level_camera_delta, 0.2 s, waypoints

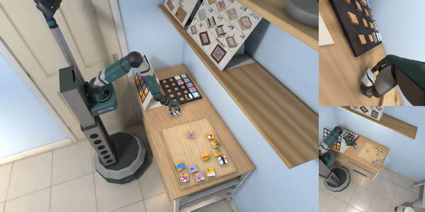R 63 1211 959, 18 92 -34, 88 0 48, 29, tips 15 17 124, 15 78 126, 7 43 72. Base. Camera 1227, -4 76 65, 100 6 0

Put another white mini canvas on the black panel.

R502500502510511504486t500506499i500495499m500500497 B500500500
